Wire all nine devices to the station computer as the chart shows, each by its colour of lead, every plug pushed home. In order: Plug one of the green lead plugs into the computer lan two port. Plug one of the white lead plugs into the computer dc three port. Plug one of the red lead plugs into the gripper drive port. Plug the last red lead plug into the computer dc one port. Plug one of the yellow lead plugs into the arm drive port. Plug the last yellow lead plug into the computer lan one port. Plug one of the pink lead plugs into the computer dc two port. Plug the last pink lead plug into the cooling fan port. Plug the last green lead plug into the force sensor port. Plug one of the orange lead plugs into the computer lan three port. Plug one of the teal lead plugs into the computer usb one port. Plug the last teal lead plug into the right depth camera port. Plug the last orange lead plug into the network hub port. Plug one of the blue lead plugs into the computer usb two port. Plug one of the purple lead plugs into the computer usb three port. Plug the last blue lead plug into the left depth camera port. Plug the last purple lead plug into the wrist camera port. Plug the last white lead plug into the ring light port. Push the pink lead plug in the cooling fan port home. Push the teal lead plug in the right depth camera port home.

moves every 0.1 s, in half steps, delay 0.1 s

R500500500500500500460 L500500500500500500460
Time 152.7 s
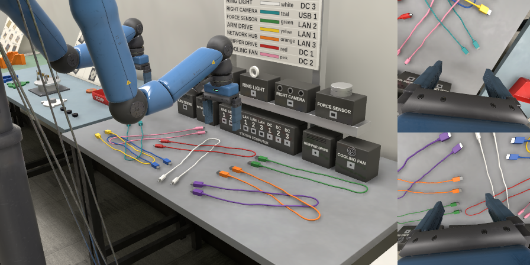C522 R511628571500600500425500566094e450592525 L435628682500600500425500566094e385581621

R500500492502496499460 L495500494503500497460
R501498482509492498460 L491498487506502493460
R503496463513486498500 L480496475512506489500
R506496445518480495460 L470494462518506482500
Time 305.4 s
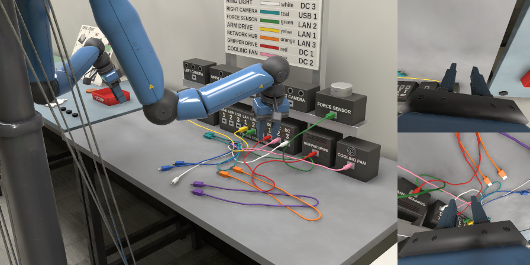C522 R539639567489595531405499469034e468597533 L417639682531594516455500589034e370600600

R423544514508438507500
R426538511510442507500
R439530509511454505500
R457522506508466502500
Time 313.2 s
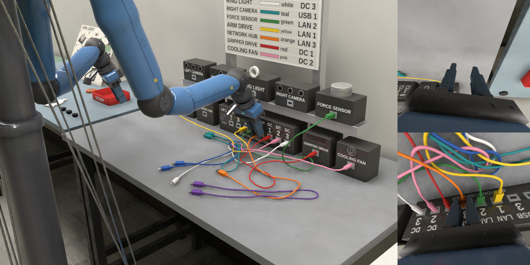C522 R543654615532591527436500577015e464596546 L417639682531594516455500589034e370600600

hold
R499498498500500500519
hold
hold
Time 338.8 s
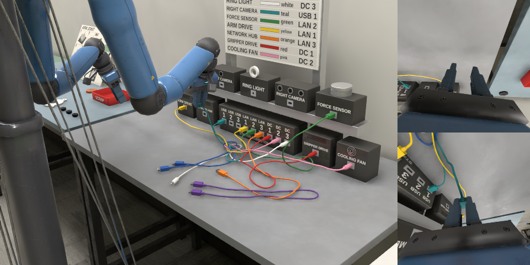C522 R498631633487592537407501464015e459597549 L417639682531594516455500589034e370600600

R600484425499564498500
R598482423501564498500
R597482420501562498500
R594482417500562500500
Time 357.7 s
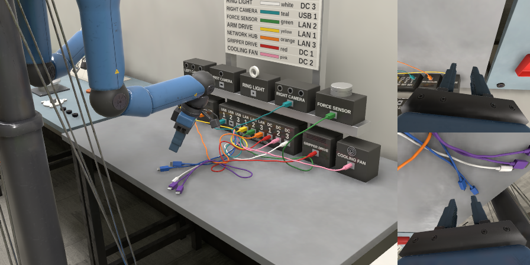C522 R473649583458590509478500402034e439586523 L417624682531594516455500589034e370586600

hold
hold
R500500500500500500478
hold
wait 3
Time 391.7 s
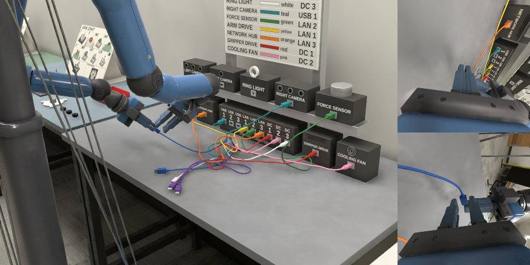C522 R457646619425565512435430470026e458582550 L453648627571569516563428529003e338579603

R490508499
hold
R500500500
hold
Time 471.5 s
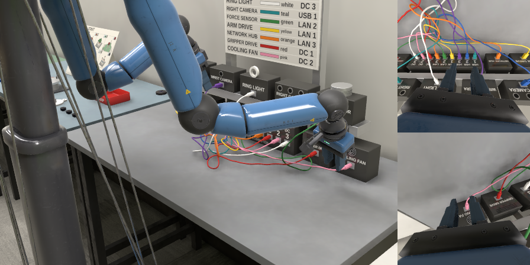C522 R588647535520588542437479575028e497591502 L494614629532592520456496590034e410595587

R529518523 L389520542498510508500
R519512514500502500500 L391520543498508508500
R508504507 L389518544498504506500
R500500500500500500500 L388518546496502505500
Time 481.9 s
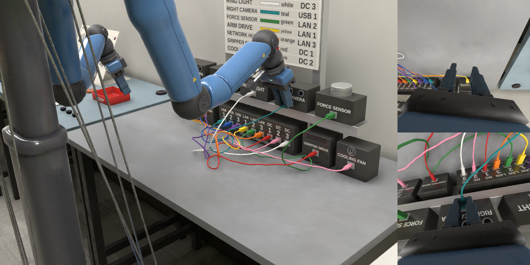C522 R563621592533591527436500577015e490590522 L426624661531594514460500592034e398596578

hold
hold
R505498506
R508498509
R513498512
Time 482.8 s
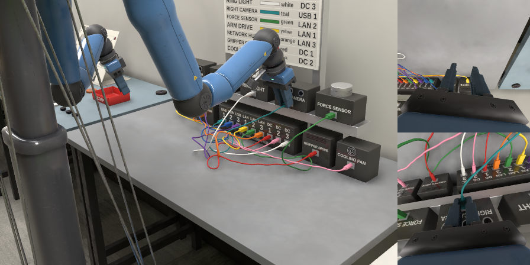C522 R563621592531592525436500577015e491589523 L425624660532594514460499592034e397596578

R498500499
R497500497
R496500499
hold
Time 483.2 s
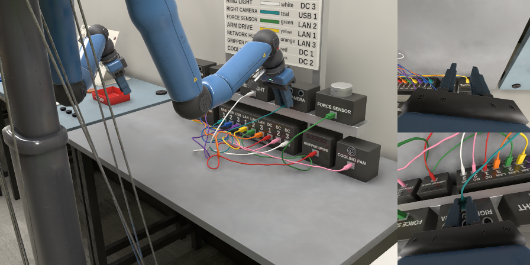C522 R563621592533591527436500577015e490590522 L426624661531594514460500592034e398596578

hold
R496500499500498500519
hold
R496498499499500502500
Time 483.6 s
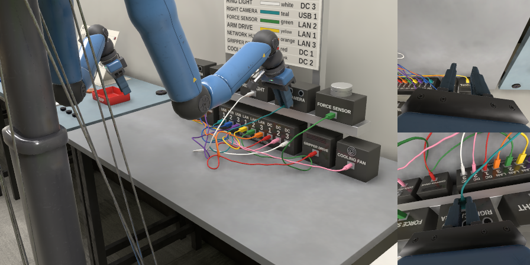C522 R563621592533590527436500577015e490590521 L426624661531594514460500592034e398596578

hold
hold
hold
hold
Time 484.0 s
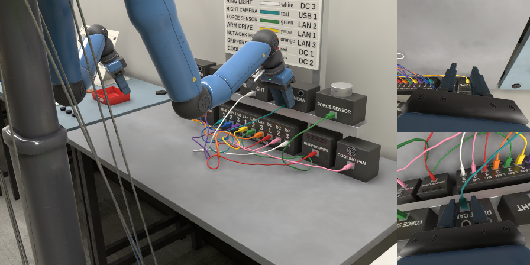C522 R562621592532591527436500577034e490590522 L426624661531594514460500592034e397596578

hold
R489486488
R476468476
R461458455500496500500
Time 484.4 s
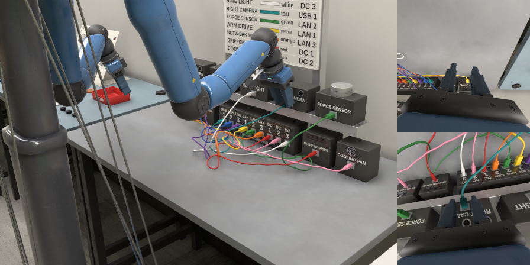C522 R560617589532591527436500577034e488591520 L426624661531594514460500592034e398596578

R456460432498492499500
R460484411496486501500
R469508395495482503500
R476524386495482503500
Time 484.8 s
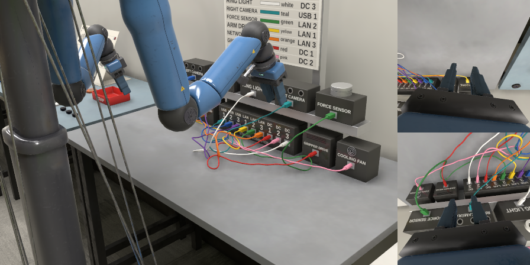C522 R551613571529591528429501570034e479595508 L426624661531594514460500592034e398596578

R479530383493484502500
R478530385494486505500
R478530385494488505500
R479530389496494505500
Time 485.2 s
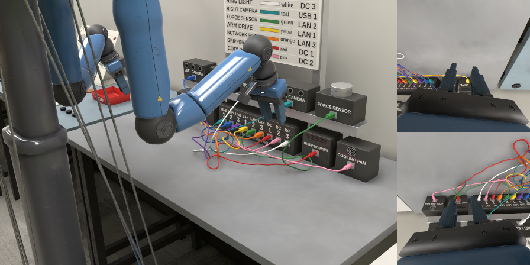C522 R546619545524593528421502562034e466596498 L426624661531594514460500592034e398596578

R481526396498496506500
R487520419
R493514446
R497508474
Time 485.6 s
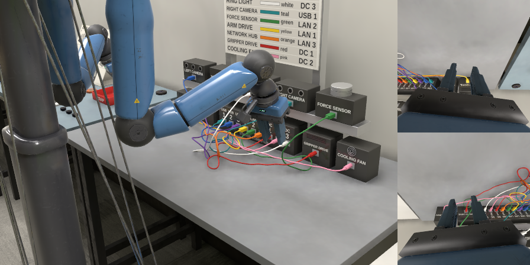C522 R543624527521594528420500560034e457595496 L426624661531594514460500592034e398596578

R498504491
hold
R500500500
hold
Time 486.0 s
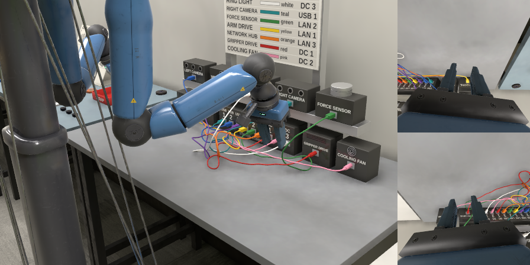C522 R543624526521594527420500560034e456595497 L426624661531594514460500592034e398596578

hold
hold
hold
hold
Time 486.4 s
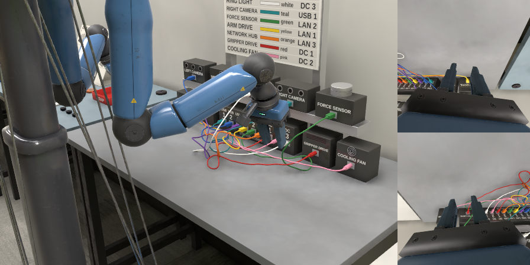C522 R543624526521594527420500560034e457595496 L426624661531594514460500592034e398596578

hold
hold
hold
hold
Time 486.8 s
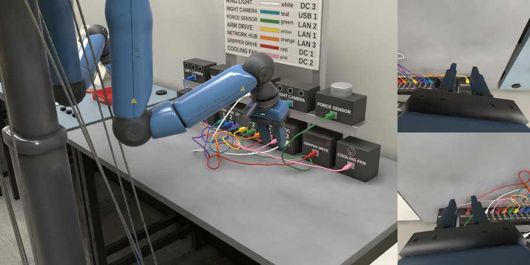C522 R543624526521594527420500560034e457595496 L426624661531594514460500592034e398596578

done
